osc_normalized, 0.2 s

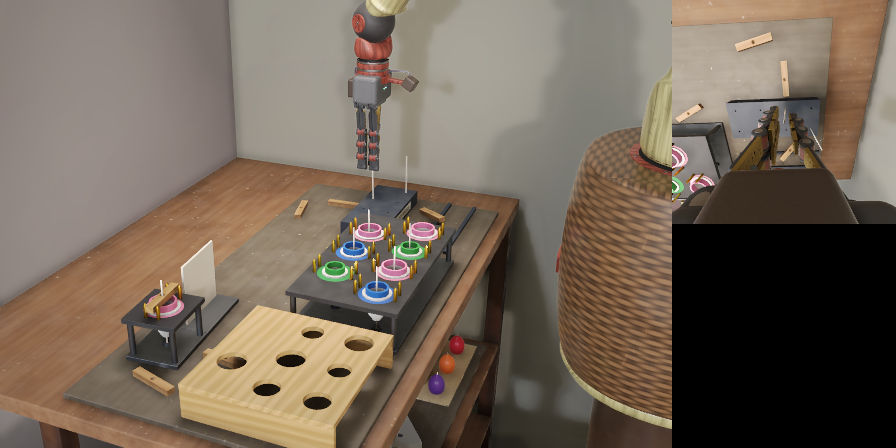R 631 -303 126, 0 1 -100, 0 -100 -1, 16. Base. Camera 89 1158 687, 36 -84 -41, -92 -39 0

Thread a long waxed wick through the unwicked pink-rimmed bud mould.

[0.003, -0.003, -0.041, 0.000, 0.000, 0.000, 0.76, 0.000, 0.000, 0.000]
